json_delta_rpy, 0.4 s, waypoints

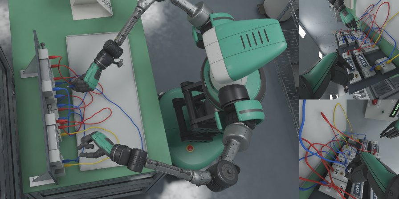R 712 -49 136, 84 -10 -53, 11 99 -1, 0, tips 12 37 124, 16 58 125, 7 45 64, -10 43 57, -21 41 52. L 720 258 284, 85 8 -52, -10 100 0, 3, tips 14 -33 124, 16 -59 127, 7 -44 72, -10 -41 63, -21 -39 58. Base. Camera 720 570 1592, -19 -33 -93, -97 20 13

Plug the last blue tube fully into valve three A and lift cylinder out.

{"right": {"position": {"x": -65.0, "y": -15.0, "z": 10.3}, "rotation": {"roll": 0.5, "pitch": -0.3, "yaw": -13.7}, "thumb": {"thumb_x": 2.0, "thumb_y": 13.7, "thumb_z": -4.7}, "index": {"index_x": 2.4, "index_y": -13.2, "index_z": -4.7}, "middle": {"middle_x": 0.0, "middle_y": 0.1, "middle_z": -0.5}, "ring": {"ring_x": -0.1, "ring_y": 0.3, "ring_z": -0.7}, "little": {"little_x": 0.0, "little_y": 1.0, "little_z": -1.0}}, "left": {"position": {"x": -72.0, "y": -1.6, "z": 10.0}, "rotation": {"roll": -0.4, "pitch": -0.1, "yaw": 10.0}, "grip": 0.11, "thumb": {"thumb_x": 0.0, "thumb_y": 4.6, "thumb_z": 0.0}, "index": {"index_x": -0.8, "index_y": -5.9, "index_z": -1.0}, "middle": {"middle_x": 0.0, "middle_y": -0.1, "middle_z": 1.7}, "ring": {"ring_x": 0.0, "ring_y": 0.0, "ring_z": 2.3}, "little": {"little_x": -0.1, "little_y": 0.4, "little_z": 1.8}}, "base": {"forward": 0.1, "left": 0.0, "turn_left": 0.0}}
